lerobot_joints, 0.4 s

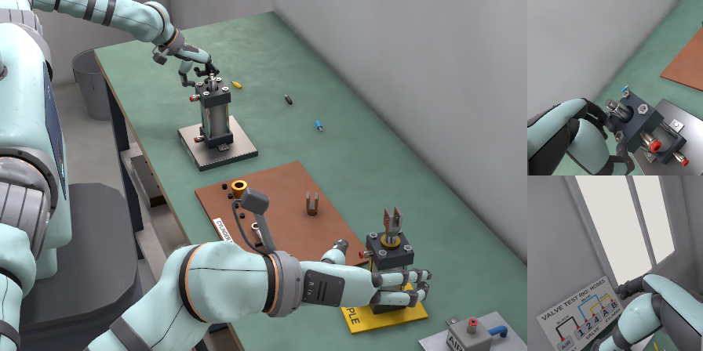R joints -26 77 43 129 70 -52 124, 410 -418 491, 72 57 -39, 63 -77 4, 81, tips 13 -10 103, 18 89 104, 3 90 105. L joints -16 86 -9 99 78 -35 29, 360 539 163, 0 0 -100, -100 -9 0, 12, tips 15 -22 90, 14 -56 92, 6 -37 60. Torso joints 427. Base. Camera 161 -938 1066, 18 76 -62, 97 -25 -3
{"right_j1.pos": -25.8, "right_j2.pos": 77.2, "right_j3.pos": 42.6, "right_j4.pos": 129.4, "right_j5.pos": 69.7, "right_j6.pos": -51.8, "right_j7.pos": 123.9, "right_grip.pos": 100, "right_thumb_x.pos": 12.6, "right_thumb_y.pos": -10.3, "right_thumb_z.pos": 103.3, "right_index_x.pos": 17.8, "right_index_y.pos": 89.0, "right_index_z.pos": 104.3, "right_middle_x.pos": 3.4, "right_middle_y.pos": 89.6, "right_middle_z.pos": 105.3, "left_j1.pos": -16.2, "left_j2.pos": 85.7, "left_j3.pos": -9.2, "left_j4.pos": 99.3, "left_j5.pos": 78.0, "left_j6.pos": -34.9, "left_j7.pos": 29.0, "left_grip.pos": 15, "left_thumb_x.pos": 15.2, "left_thumb_y.pos": -22.3, "left_thumb_z.pos": 90.4, "left_index_x.pos": 14.3, "left_index_y.pos": -56.3, "left_index_z.pos": 91.5, "left_middle_x.pos": 5.7, "left_middle_y.pos": -37.2, "left_middle_z.pos": 59.9, "t1.pos": 426.5, "forward.pos": 0.0, "left.pos": 0.0, "turn_left.pos": 0.0}

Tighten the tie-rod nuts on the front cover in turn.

{"right_j1.pos": -25.8, "right_j2.pos": 77.2, "right_j3.pos": 42.6, "right_j4.pos": 129.4, "right_j5.pos": 69.7, "right_j6.pos": -51.8, "right_j7.pos": 123.9, "right_grip.pos": 100, "right_thumb_x.pos": 12.6, "right_thumb_y.pos": -10.3, "right_thumb_z.pos": 103.3, "right_index_x.pos": 17.8, "right_index_y.pos": 89.0, "right_index_z.pos": 104.3, "right_middle_x.pos": 3.4, "right_middle_y.pos": 89.6, "right_middle_z.pos": 105.3, "left_j1.pos": -17.5, "left_j2.pos": 87.4, "left_j3.pos": -8.1, "left_j4.pos": 100.2, "left_j5.pos": 79.6, "left_j6.pos": -34.5, "left_j7.pos": 28.7, "left_grip.pos": 15, "left_thumb_x.pos": 14.2, "left_thumb_y.pos": -22.3, "left_thumb_z.pos": 90.4, "left_index_x.pos": 14.2, "left_index_y.pos": -56.4, "left_index_z.pos": 91.4, "left_middle_x.pos": 5.7, "left_middle_y.pos": -36.9, "left_middle_z.pos": 61.6, "t1.pos": 426.5, "forward.pos": 0.0, "left.pos": 0.0, "turn_left.pos": 0.0}
